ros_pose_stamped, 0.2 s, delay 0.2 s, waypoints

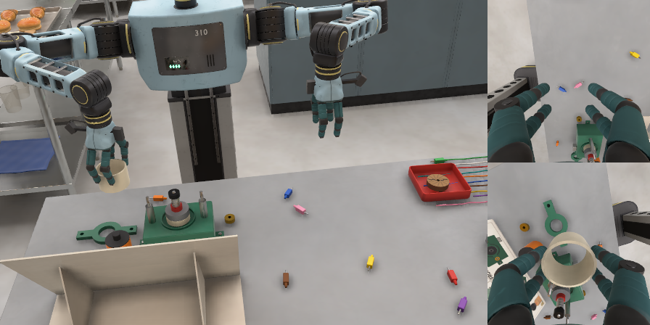R 442 -212 182, 0 -1 -100, -95 31 0, 61, tips 19 -38 131, 19 39 131, -19 39 132, -19 -38 131. L 414 325 236, 0 0 -100, 100 0 0, 54, tips 19 35 131, 19 -35 131, -19 -35 131, -19 34 131. Base. Camera 1477 76 885, -82 3 -57, 8 99 -6
right_pose: {position: {x: 0.4419, y: -0.2116, z: 0.1818}, orientation: {x: 0.588, y: -0.809, z: 0.004, w: 0.002}}
right_gripper: {position: 0.0605}
right_thumb: {thumb_x: 0.0188, thumb_y: -0.0378, thumb_z: 0.1308}
right_index: {index_x: 0.0186, index_y: 0.0390, index_z: 0.1313}
right_middle: {middle_x: -0.0186, middle_y: 0.0386, middle_z: 0.1315}
right_ring: {ring_x: -0.0186, ring_y: -0.0380, ring_z: 0.1313}
left_pose: {position: {x: 0.4136, y: 0.3251, z: 0.2356}, orientation: {x: -0.707, y: -0.707, z: 0.000, w: 0.001}}
left_gripper: {position: 0.0541}
left_thumb: {thumb_x: 0.0190, thumb_y: 0.0353, thumb_z: 0.1310}
left_index: {index_x: 0.0186, index_y: -0.0350, index_z: 0.1306}
left_middle: {middle_x: -0.0186, middle_y: -0.0349, middle_z: 0.1313}
left_ring: {ring_x: -0.0186, ring_y: 0.0345, ring_z: 0.1307}
base: {forward: 0.0000, left: 0.0000, turn_left: 0.000}

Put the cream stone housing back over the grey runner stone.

right_pose: {position: {x: 0.4721, y: -0.1509, z: 0.2033}, orientation: {x: 0.636, y: -0.772, z: 0.003, w: -0.002}}
right_gripper: {position: 0.0457}
right_thumb: {thumb_x: 0.0183, thumb_y: -0.0231, thumb_z: 0.1291}
right_index: {index_x: 0.0186, index_y: 0.0141, index_z: 0.1273}
right_middle: {middle_x: -0.0186, middle_y: 0.0160, middle_z: 0.1276}
right_ring: {ring_x: -0.0186, ring_y: -0.0141, ring_z: 0.1272}
left_pose: {position: {x: 0.4130, y: 0.3259, z: 0.2358}, orientation: {x: -0.707, y: -0.707, z: 0.001, w: -0.001}}
left_gripper: {position: 0.0544}
left_thumb: {thumb_x: 0.0190, thumb_y: 0.0348, thumb_z: 0.1311}
left_index: {index_x: 0.0186, index_y: -0.0351, index_z: 0.1305}
left_middle: {middle_x: -0.0186, middle_y: -0.0349, middle_z: 0.1314}
left_ring: {ring_x: -0.0186, ring_y: 0.0337, ring_z: 0.1307}
base: {forward: -0.0003, left: -0.0006, turn_left: 0.000}
